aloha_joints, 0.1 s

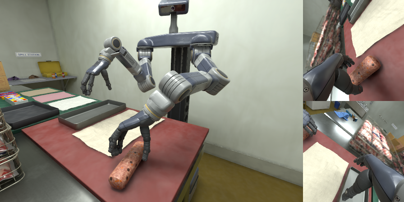R joints -37 59 33 88 -34 -98 -9, 585 -91 1059, 0 0 -100, 100 0 0, 96, tips 15 -12 123, 21 106 124, 4 106 125, -13 107 122, -28 104 102. L joints 27 71 -59 37 85 -65 -83, 706 222 929, 32 9 -94, -28 96 0, 72, tips 15 -3 124, 21 -90 126, 4 -91 125, -12 -91 122, -28 -92 108. Torso joints 594. Base. Camera 950 473 1206, -77 -56 -31, -58 81 0
[0.472, 1.241, -1.025, 0.654, 1.489, -1.130, -1.441, 0.75, 0.015, -0.003, 0.124, 0.021, -0.090, 0.126, 0.004, -0.091, 0.125, -0.012, -0.091, 0.122, -0.028, -0.092, 0.108, -0.650, 1.035, 0.576, 1.531, -0.586, -1.710, -0.156, 1.00, 0.015, -0.012, 0.123, 0.021, 0.106, 0.124, 0.004, 0.106, 0.125, -0.013, 0.107, 0.122, -0.028, 0.104, 0.102, 0.594, 0.000, 0.000, 0.000]

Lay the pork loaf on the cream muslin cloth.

[0.466, 1.219, -1.055, 0.629, 1.513, -1.090, -1.477, 0.75, 0.015, -0.003, 0.124, 0.021, -0.090, 0.126, 0.004, -0.090, 0.125, -0.012, -0.091, 0.122, -0.028, -0.092, 0.108, -0.650, 1.037, 0.576, 1.531, -0.586, -1.711, -0.157, 1.00, 0.015, -0.012, 0.123, 0.021, 0.106, 0.124, 0.004, 0.106, 0.125, -0.013, 0.107, 0.122, -0.028, 0.104, 0.102, 0.593, 0.000, 0.000, 0.000]
